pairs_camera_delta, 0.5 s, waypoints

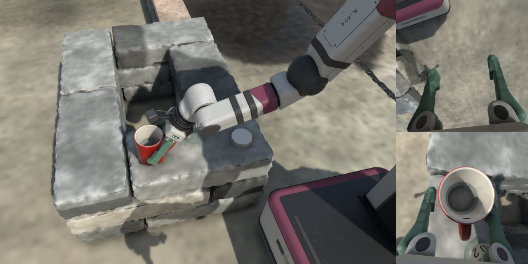R -123 34 820, -62 53 58, -4 -76 65, 100. L 152 353 411, -3 64 76, 25 74 -62, 100. Camera 1009, 3 -64 -76

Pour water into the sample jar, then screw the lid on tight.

R: position x=-4 y=+16 z=+19 rotation rx=+0.0 ry=+0.0 rz=+0.1 | L: position x=+0 y=+0 z=+0
